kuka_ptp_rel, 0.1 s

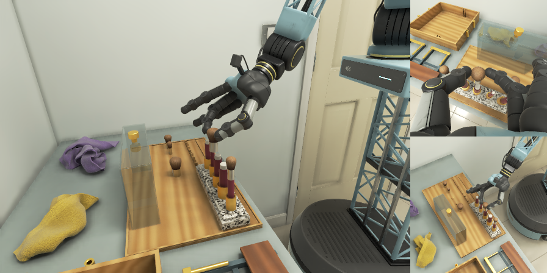R joints -45 38 -23 129 -21 -44 113, 685 337 201, 67 47 -58, 57 -82 0, 27, tips 0 -27 176, 30 111 167, 0 23 178, -30 117 164. Torso joints 574. Base. Camera 697 876 417, 2 -92 -40, -100 -1 -4

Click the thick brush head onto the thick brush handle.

PTP_REL {A1 0.28, A2 0.03, A3 0.13, A4 0.28, A5 -0.38, A6 -0.47, A7 0.03}
GRIP(11.8)
SET_middle({middle_x 0.0, middle_y -1.2, middle_z -0.3})
